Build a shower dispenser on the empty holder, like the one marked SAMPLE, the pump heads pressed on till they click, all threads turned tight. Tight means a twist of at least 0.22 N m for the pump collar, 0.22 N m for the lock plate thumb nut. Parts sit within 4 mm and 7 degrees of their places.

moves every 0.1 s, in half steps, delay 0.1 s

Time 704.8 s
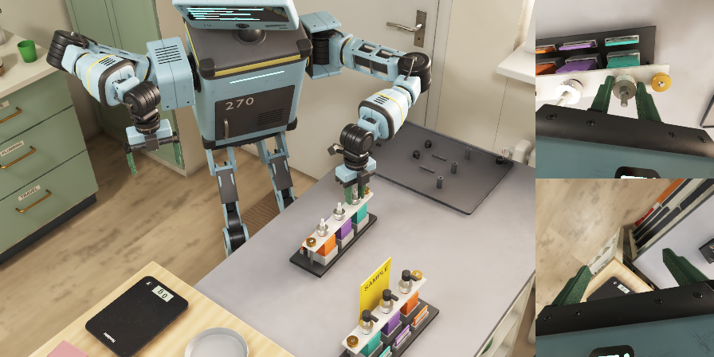C539 R410763588500600500595500530110e352699639 L546813603500600499592500539033e594743662

L498500499500540500500
hold
L498500499499506502500
hold
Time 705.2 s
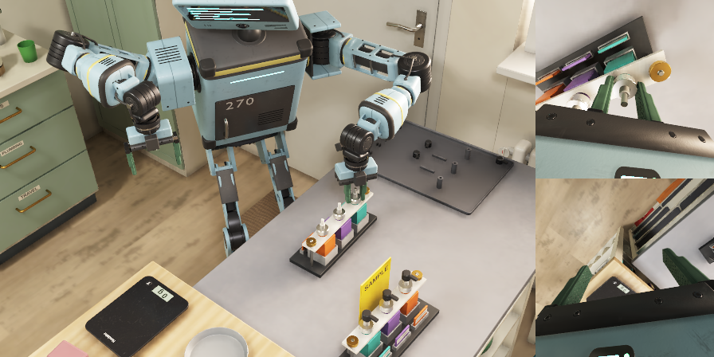C539 R410763588500600500595500530110e352699639 L546813603500600500598500522034e594743662

hold
L498500499500500500510
L498500499500500500509
hold
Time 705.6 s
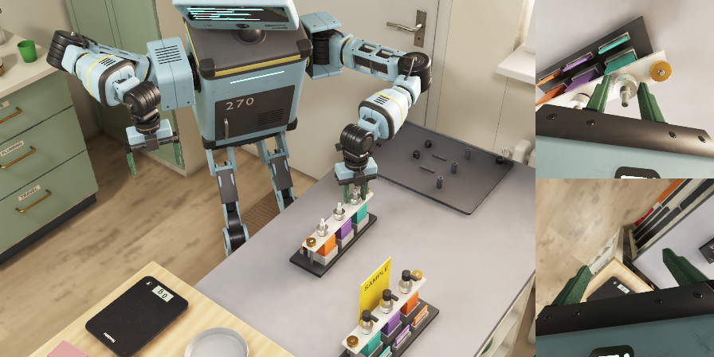C539 R410763588500600500595500530110e352699639 L546813603500600500598500522044e594743662

L502498501
hold
hold
hold
L500488500
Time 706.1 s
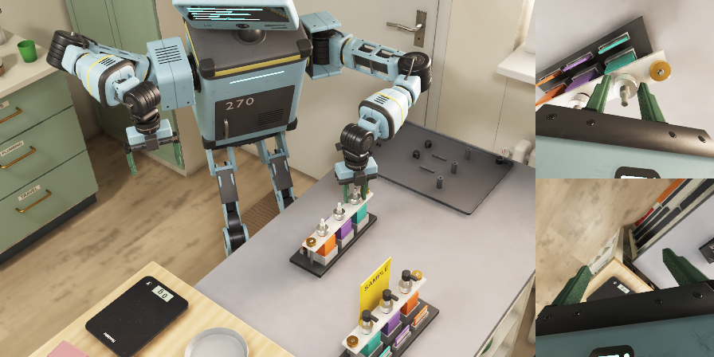C539 R410763588500600500595500530110e352699639 L546812603500600500598500521043e594743662

L500474500
L502452507500496500500
L506438518500490500500
L512444539500478500500
